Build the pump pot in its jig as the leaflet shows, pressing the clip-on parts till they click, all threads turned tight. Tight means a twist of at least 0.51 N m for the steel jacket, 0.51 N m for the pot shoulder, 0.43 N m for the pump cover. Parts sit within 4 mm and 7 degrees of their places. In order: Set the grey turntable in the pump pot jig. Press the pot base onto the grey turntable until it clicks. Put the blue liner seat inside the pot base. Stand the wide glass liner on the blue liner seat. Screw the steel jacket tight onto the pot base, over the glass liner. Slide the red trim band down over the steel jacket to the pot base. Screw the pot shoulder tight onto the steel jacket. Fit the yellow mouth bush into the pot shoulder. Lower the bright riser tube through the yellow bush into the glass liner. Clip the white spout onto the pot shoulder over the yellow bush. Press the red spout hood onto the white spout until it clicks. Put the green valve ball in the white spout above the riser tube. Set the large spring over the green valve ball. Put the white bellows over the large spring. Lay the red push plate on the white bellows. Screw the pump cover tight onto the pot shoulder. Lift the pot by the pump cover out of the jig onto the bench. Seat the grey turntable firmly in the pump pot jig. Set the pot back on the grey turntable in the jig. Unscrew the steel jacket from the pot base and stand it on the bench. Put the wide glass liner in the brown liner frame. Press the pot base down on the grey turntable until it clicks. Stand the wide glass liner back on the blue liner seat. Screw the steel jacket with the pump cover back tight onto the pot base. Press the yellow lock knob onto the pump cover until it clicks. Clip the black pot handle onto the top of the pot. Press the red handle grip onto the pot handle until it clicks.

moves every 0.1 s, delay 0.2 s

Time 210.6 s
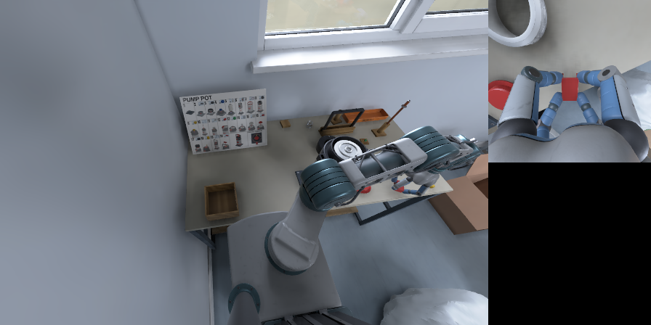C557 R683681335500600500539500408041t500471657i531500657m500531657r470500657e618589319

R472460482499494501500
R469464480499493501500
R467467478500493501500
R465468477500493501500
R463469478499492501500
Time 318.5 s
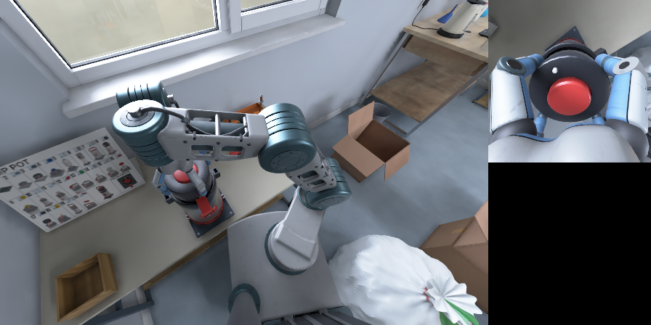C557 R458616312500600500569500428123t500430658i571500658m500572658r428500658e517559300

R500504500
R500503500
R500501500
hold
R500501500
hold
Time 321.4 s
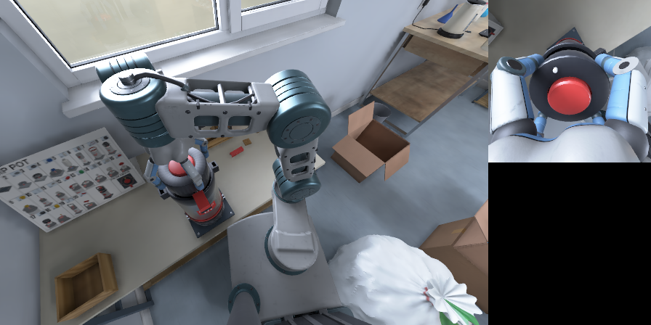C557 R458605312501600500569500428123t500430658i571500658m500572658r428500658e520549306

hold
R501499499
R501502499
R501504499
R501504500
R501503500
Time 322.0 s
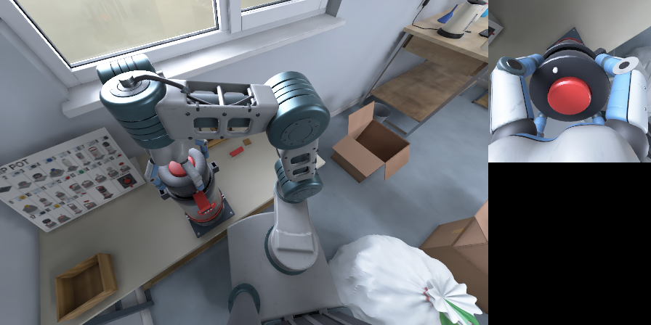C557 R458607312501600500569500428123t500430658i571500658m500572658r428500658e520550305

R501503499
R501503499
R501503500
R501503500
R502503500
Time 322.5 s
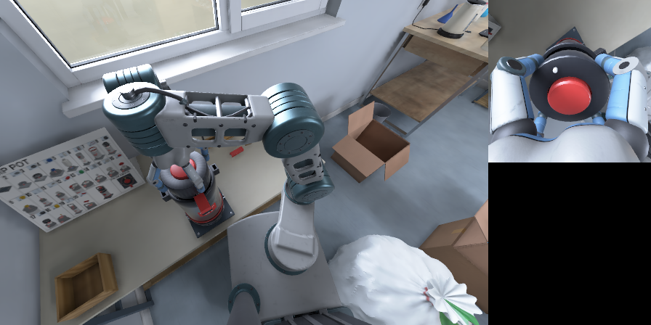C557 R458610312501600500569500428123t500430658i571500658m500572658r428500658e519553303

R502503499
R501502500
R500501500
R501502500
R501502499
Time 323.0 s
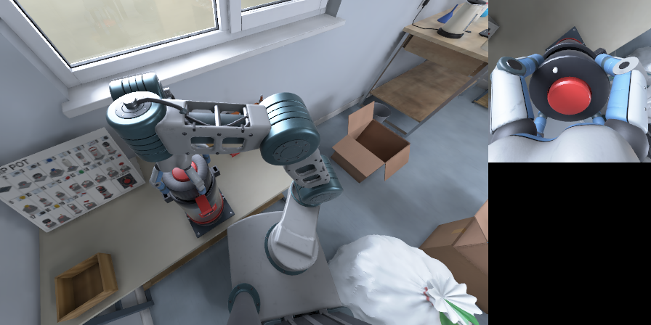C557 R458613312501600500569500428123t500430658i571500658m500572658r428500658e518556301

R501501499
R501500500
R501500500
R501500500
R500496500
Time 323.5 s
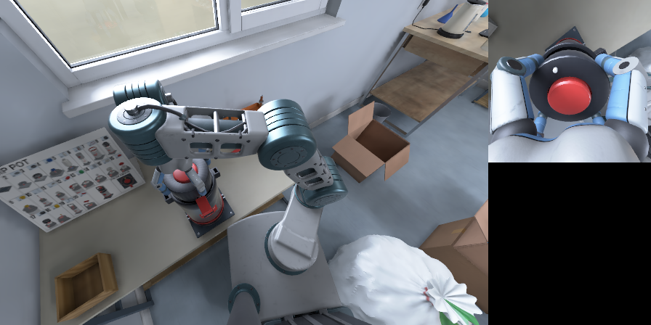C557 R459615312500600500569500428123t500430658i571500658m500572658r428500658e518558300

hold
hold
hold
hold
hold
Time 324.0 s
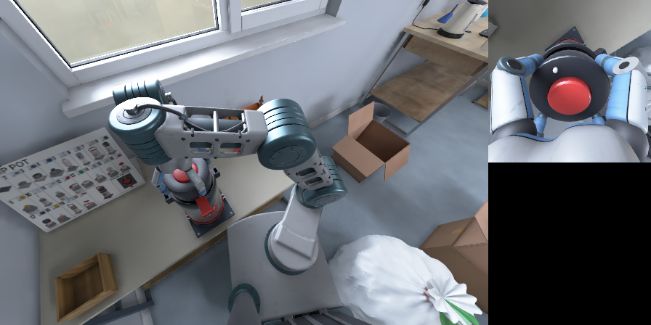C557 R458615312501600500569500428123t500430658i571500658m500572658r428500658e517558300

R501498499
R501499499
R501500500
R501501500
R501502500
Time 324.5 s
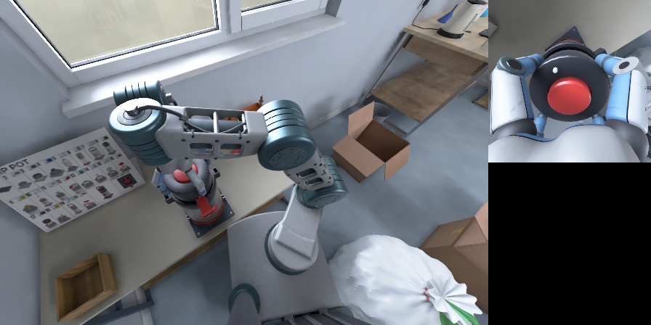C557 R458615312500600500569500428123t500430658i571500658m500572658r428500658e517558300

R500503500
hold
hold
hold
R500503500
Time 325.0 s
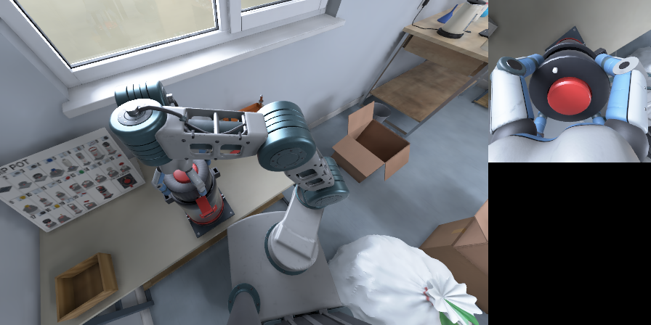C557 R458615312500600500569500428123t500430658i571500658m500572658r428500658e517559300

R500504500
R500505500
R499506501
R499506501
hold
hold
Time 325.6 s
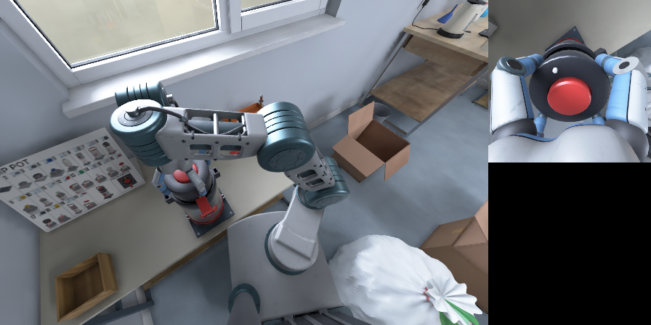C557 R458615312500600500569500428123t500430658i571500658m500572658r428500658e517559300

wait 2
R500504500
R500502500
R500500500
R501498500
R501497500
R501495500
hold
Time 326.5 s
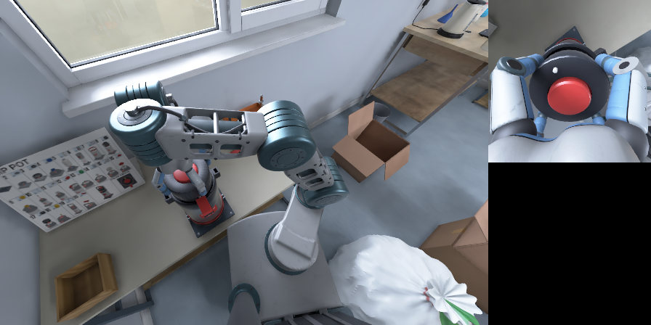C557 R459615312501600500569500428123t500430658i571500658m500572658r428500658e518558300

hold
hold
hold
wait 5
R501495499
hold
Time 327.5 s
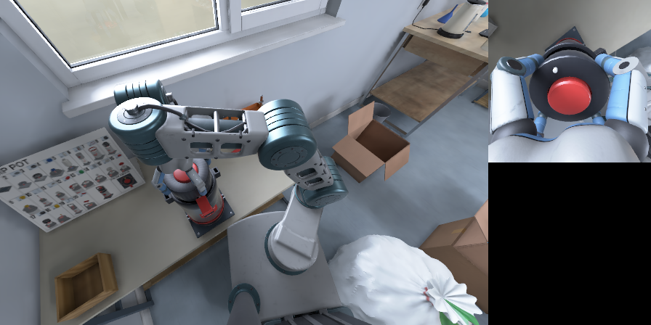C557 R459615312501600500569500428123t500430658i571500658m500572658r428500658e518558300

hold
R501497500
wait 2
R501496500
R501494500
R501494500
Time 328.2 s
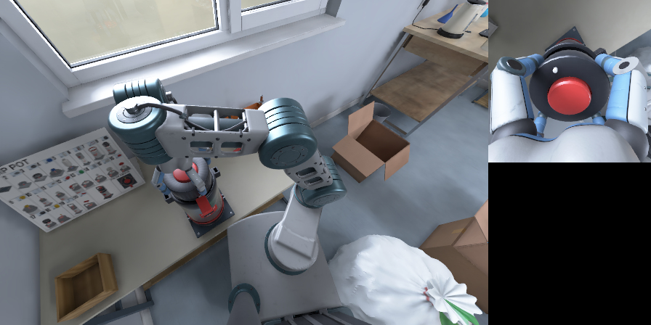C557 R459614312501600500569500428123t500430658i571500658m500572658r428500658e518557301

R501495500
R502497500
R502499500
R501500500
R501501500
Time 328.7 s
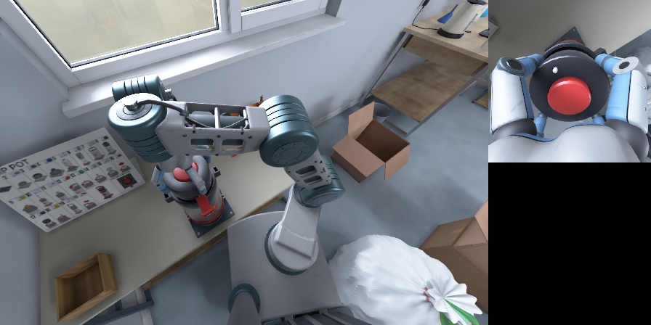C557 R459613312500600500569500428123t500430658i571500658m500572658r428500658e518557301

hold
hold
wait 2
R500497499
hold
hold
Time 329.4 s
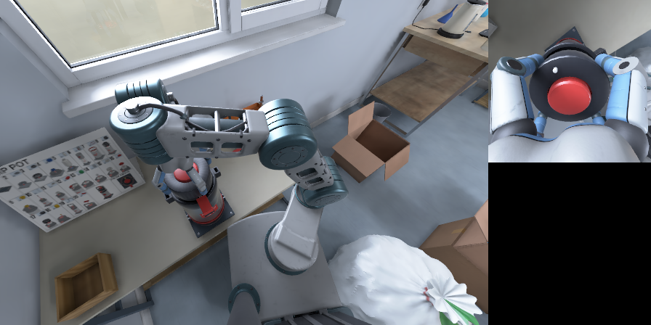C557 R459614312501600500569500428123t500430658i571500658m500572658r428500658e518558300

hold
R501498500
R500500500
R500500500i463501497r538501497
R500501500
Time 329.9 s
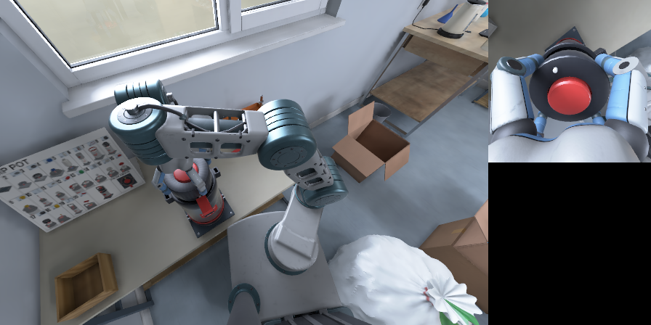C557 R459615312500600500569500428123t500430658i571500658m500572658r428500658e517558300

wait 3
R500502500
R500503500
R500504501
R499505501
R499506500
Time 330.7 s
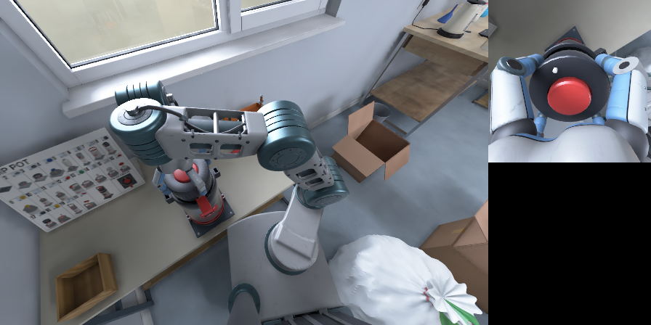C557 R459615312500600500569500428123t500430658i571500658m500572658r428500658e517559300

R499506500
hold
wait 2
R499504501
R500502500
R500501500
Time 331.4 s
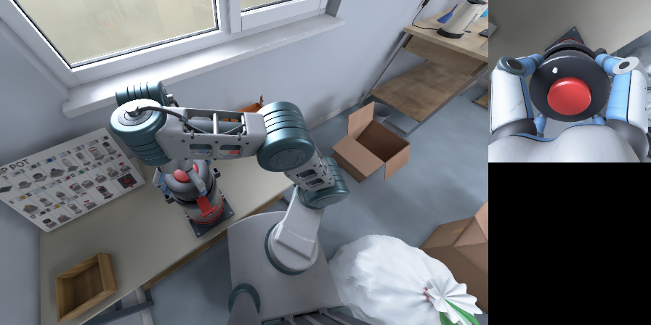C557 R458615313500600500569500428123t500430658i571500658m500572658r428500658e517559300

R500499500
R500498500
R500497500
hold
hold
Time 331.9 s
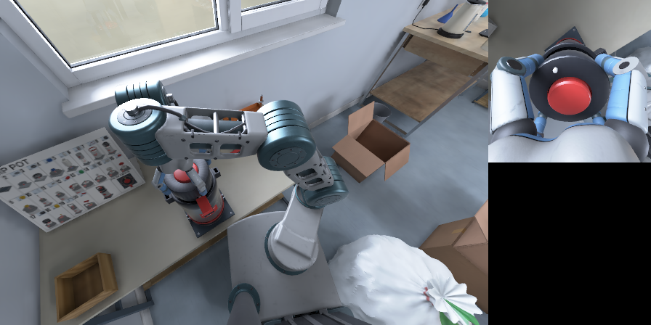C557 R459615312501600500569500428123t500430658i571500658m500572658r428500658e517558300

hold
hold
hold
R501496500
R501495500
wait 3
R501496499
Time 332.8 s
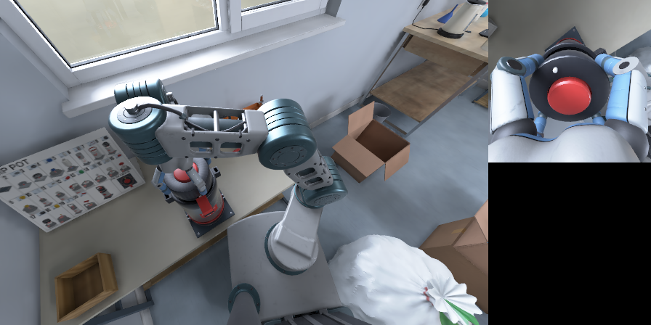C557 R459615312501600500569500428123t500430658i571500658m500572658r428500658e518558301

R501495499
R501494499500498500500
R501494500500497500500
R501495500
R501496499500498500500
hold
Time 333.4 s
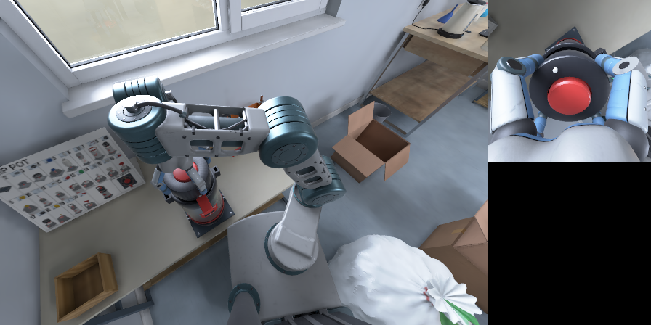C557 R459614312501600500570500429123t500430658i571500658m500572658r428500658e518557301

hold
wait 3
R501496500500500500500
R501496500500501500500
R501497500
hold
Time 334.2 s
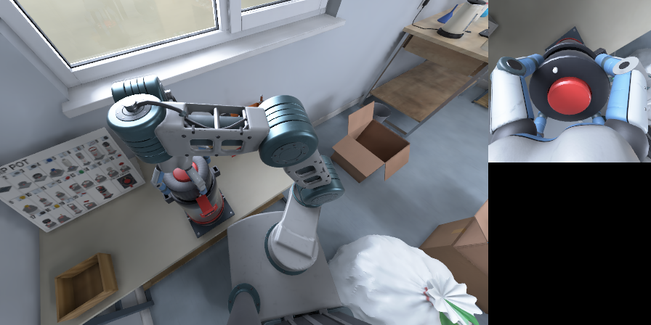C557 R459613312501600500570500428123t500430658i571500658m500572658r428500658e518556301

hold
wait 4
R501499500499501500500
R501500499
R501500499
R501500499
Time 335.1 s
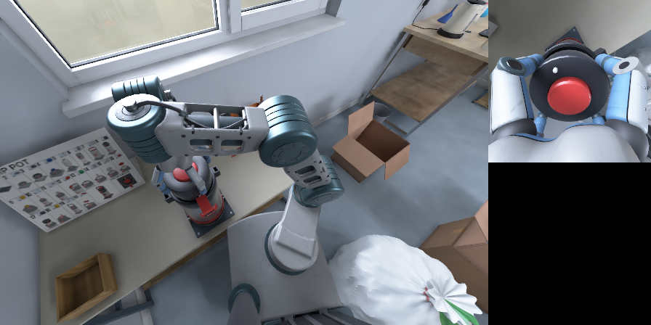C557 R459614312501600500569499428123t500430658i571500658m500572658r428500658e518557301

R501500500
R501500500
R500501500
R500502500
hold
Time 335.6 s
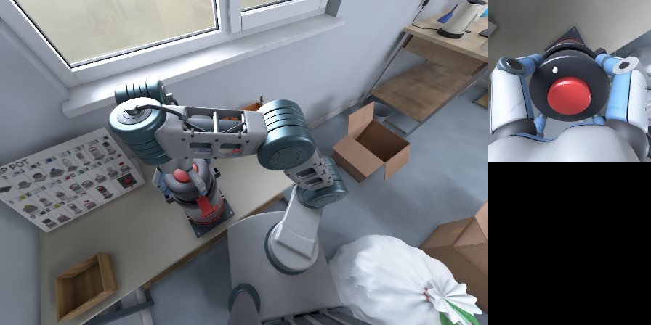C557 R459615312500600500569500428123t500430658i571500658m500572658r428500658e517558300

hold
R500506501e503510496
R499509501e502514494
R499511501e498515495
R498513501e496516496
R498514502e496517496
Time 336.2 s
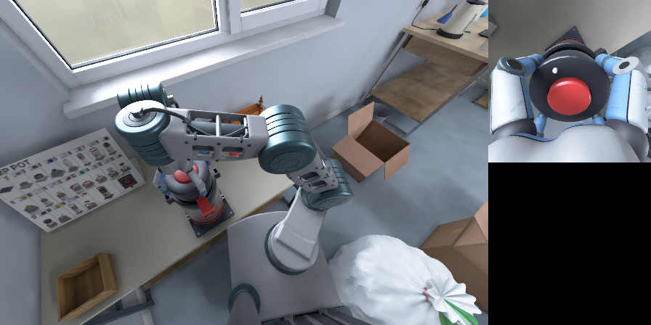C557 R458616313500600500569500428123t500430658i571500658m500572658r428500658e517560300

R498515502e495517495
Re494517494
hold
hold
R499510501
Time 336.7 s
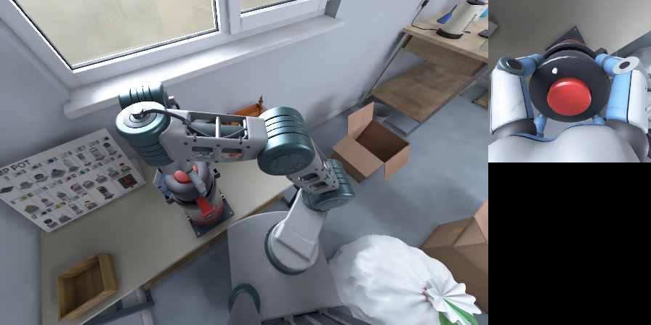C557 R458617313499600500569500428123t500430658i571500658m500572658r428500658e517561300

R500506501
R500504501
R500501500
R500501500
hold
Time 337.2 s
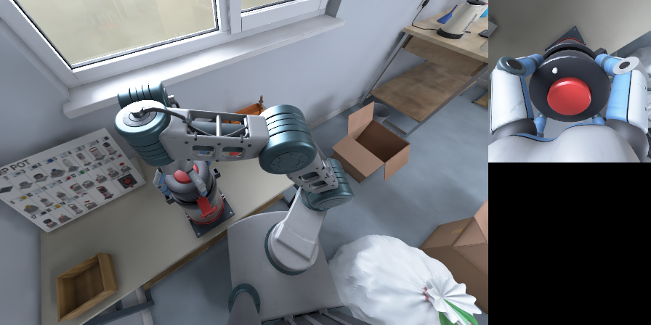C557 R458616312500600500569500428123t500430658i571500658m500572658r428500658e518560300

hold
R500502500500504499500
R500502500500507499500
hold
hold
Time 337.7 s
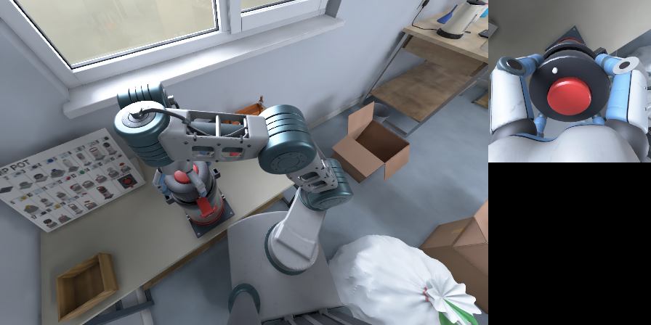C557 R458616312500600500567500425123t500430658i571500658m500572658r428500658e518560299

hold
R501501501500501500500
R501499501500500500500
R501496500500500499500
R501494501
R502491500500500500500
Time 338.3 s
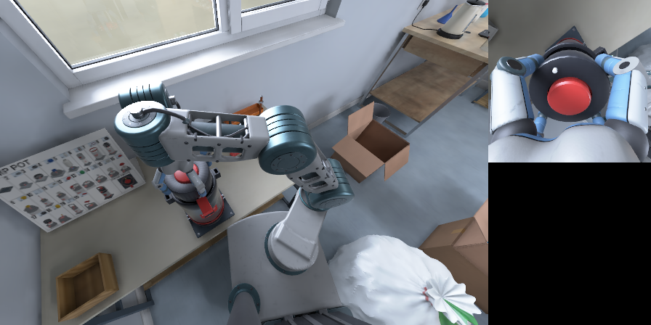C557 R459616312500600500567500425123t500430658i571500658m500572658r428500658e518560300

R502490499
hold
hold
hold
hold
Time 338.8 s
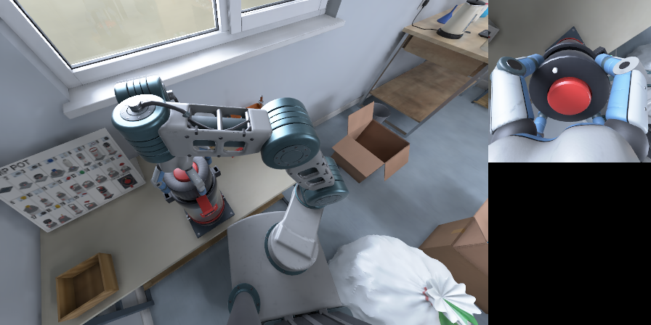C557 R459614312500600500567500425123t500430658i571500658m500572658r428500658e519557300

R501496499
R501497499
R500508500
R498519501
R499515500
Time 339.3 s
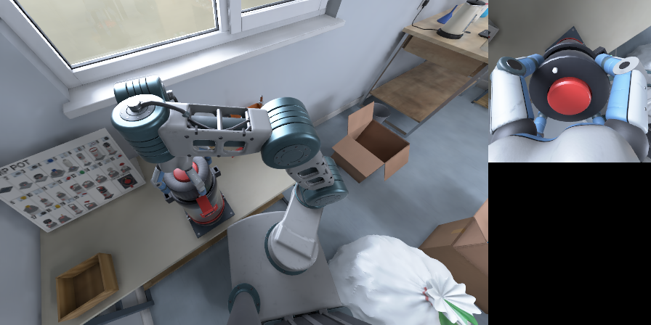C557 R459615312500600500567500425123t500430658i571500658m500572658r428500658e518559300

hold
hold
hold
R499507500
R499504500
